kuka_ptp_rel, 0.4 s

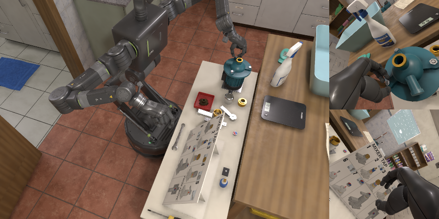R joints 110 106 -91 136 70 -51 9, 385 -391 1073, 43 -20 -88, 85 41 32, 35, tips 15 22 125, 24 72 126, 6 72 125, -10 40 66, -21 39 60. L joints 117 61 -116 123 60 -75 88, 460 272 976, 0 -1 -100, -94 -33 1, 15, tips 14 -31 124, 24 -62 125, 7 -61 125, -10 -41 59, -21 -40 54. Torso joints 281. Base. Camera 708 -831 1976, -33 46 -82, 85 53 -4

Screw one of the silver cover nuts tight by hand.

R: PTP_REL {A1 -0.33, A2 0.05, A3 -0.61, A4 0.07, A5 -0.72, A6 0.54, A7 0.28}
R: GRIP(35.6)
L: PTP_REL {A1 -5.52, A2 -14.68, A3 4.00, A4 -13.23, A5 14.60, A6 -24.01, A7 40.79}
L: GRIP(19.8)
L: SET_ring({ring_x 0.1, ring_y 0.0, ring_z 2.6})
L: SET_little({little_x -0.2, little_y 0.9, little_z 3.0})
SET_torso({t1 3.2})
